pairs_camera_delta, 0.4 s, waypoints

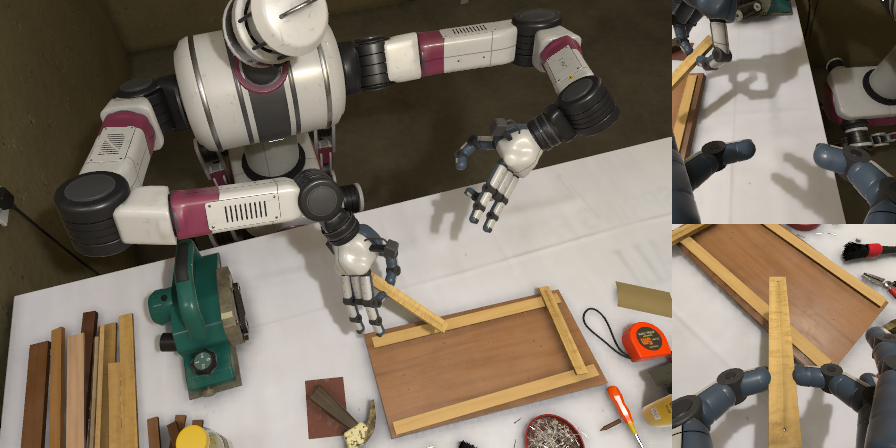R 93 122 823, 53 72 44, -50 69 -53, 15, tips 0 -19 129, 23 77 145, 0 14 130, -23 77 145. L 234 -80 854, -71 46 53, -12 -82 55, 46, tips 0 33 129, 23 -100 132, 0 -31 131, -23 -101 131. Camera 873, -2 -53 -85

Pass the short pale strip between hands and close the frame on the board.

R: position x=-6 y=+67 z=-25 rotation rx=-1.6 ry=+15.0 rz=+21.4 grip=-15 thumb thumb_x=+0 thumb_y=+9 thumb_z=-4 index index_x=+0 index_y=+0 index_z=+0 middle middle_x=+0 middle_y=-15 middle_z=-8 ring ring_x=+0 ring_y=+0 ring_z=+0 | L: position x=+0 y=+0 z=+0 grip=-1 thumb thumb_x=+0 thumb_y=+0 thumb_z=+1 index index_x=+0 index_y=-3 index_z=-3 middle middle_x=+0 middle_y=+0 middle_z=+0 ring ring_x=+0 ring_y=-3 ring_z=-3
